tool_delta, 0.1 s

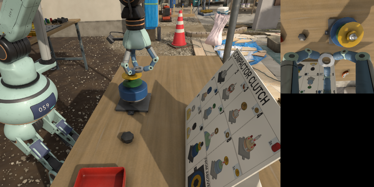R -24 283 616, 0 100 0, 66 0 75, 37, tips 0 -29 133, 22 12 131, -22 12 131. Base. Camera 480, -3 52 85, 100 6 0

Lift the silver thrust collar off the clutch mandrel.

R457477509500499518485t500503499i494498498m505497497 B500500500
